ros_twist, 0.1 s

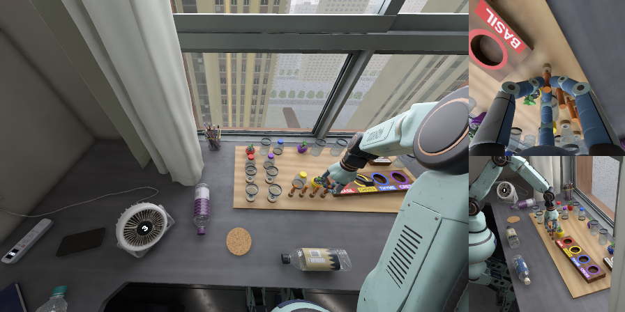R 418 -196 94, 0 0 -100, -41 91 0, 10, tips 0 -13 147, 12 7 147, -11 7 147. Base. Camera 55 212 691, 67 1 -74, 2 -100 0

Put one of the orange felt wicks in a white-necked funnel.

twist: {linear: {x: 0.000, y: 0.000, z: 0.051}, angular: {x: 0.00, y: 0.00, z: 0.00}}
gripper: {position: 0.000}
thumb: {thumb_x: 0.000, thumb_y: 0.000, thumb_z: 0.000}
index: {index_x: 0.000, index_y: 0.000, index_z: 0.000}
middle: {middle_x: 0.000, middle_y: 0.000, middle_z: 0.000}
cmd_vel: {linear: {x: 0.000, y: 0.000}, angular: {z: 0.00}}
